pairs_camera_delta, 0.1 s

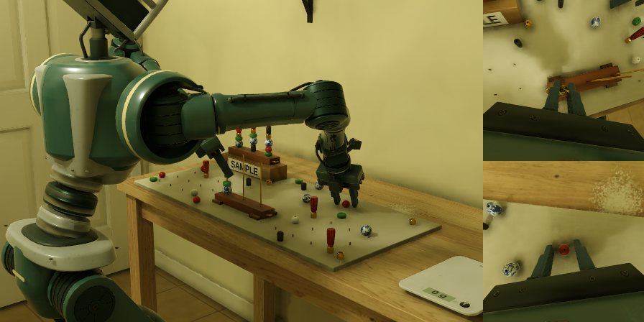R 277 105 1731, 26 72 64, 87 12 -48, 39. L -38 29 1764, 49 80 34, 23 26 -94, 15. Base. Camera 590, -1 -96 -26

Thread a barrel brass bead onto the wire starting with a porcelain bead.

R: position x=+0 y=+2 z=+1 rotation rx=+0.1 ry=+0.0 rz=+0.0 | L: position x=-1 y=+11 z=+2 rotation rx=+0.0 ry=+0.0 rz=+0.0 grip=-4 | base forward=+0 left=+0 turn_left=+0.0
